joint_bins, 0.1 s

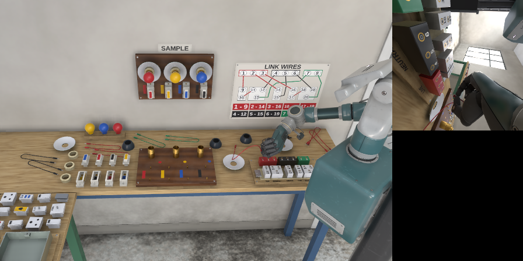R joints 58 68 -83 96 146 -56 -166, 474 -159 935, 54 63 -56, -76 65 -1, 0, tips 19 38 107, 19 53 109, 7 45 62, -10 43 56, -22 42 51. Torso joints 753. Base. Camera -174 769 1916, 59 -51 -63, -63 -77 3

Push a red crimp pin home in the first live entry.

128 128 128 128 128 128 128 1 128 128 128 128 128 128 128 128 128 128 128 128 128 128 128 128 128 128 128
